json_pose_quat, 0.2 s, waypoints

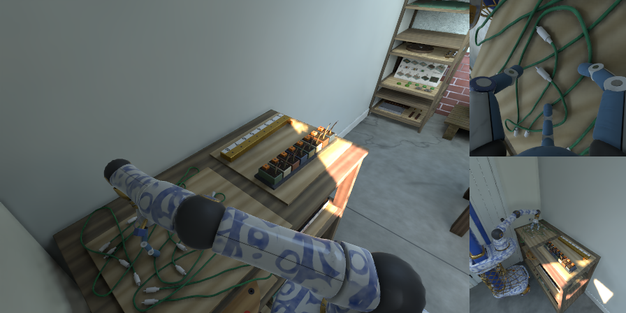R 541 149 883, -48 -16 -86, 82 25 -51, 96, tips 0 -52 147, 53 31 145, -48 28 146. Base. Camera 97 315 1537, 56 -54 -63, -71 -70 -3
{"arm": {"position": [0.541, 0.149, 0.883], "rotation": [0.154, -0.573, -0.776, 0.214], "gripper": 0.096, "thumb": [0.000, -0.052, 0.147], "index": [0.053, 0.031, 0.145], "middle": [-0.048, 0.028, 0.146]}, "base": [0.000, 0.000, 0.000]}

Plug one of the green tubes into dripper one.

{"arm": {"position": [0.542, 0.149, 0.887], "rotation": [0.093, -0.586, -0.794, 0.131], "gripper": 0.100, "thumb": [0.000, -0.053, 0.146], "index": [0.056, 0.033, 0.145], "middle": [-0.048, 0.027, 0.146]}}
